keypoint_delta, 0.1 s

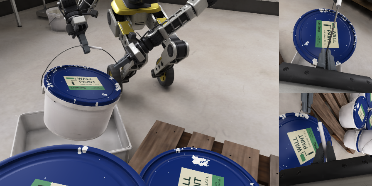R -210 387 921, 36 79 -49, 39 -61 -69, 9. L -95 482 966, -80 55 -25, -29 1 96, 3. Camera 902, 1 54 84, 100 -1 0

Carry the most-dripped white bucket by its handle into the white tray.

R503533502500495493494506506 L503542500498496492496496501
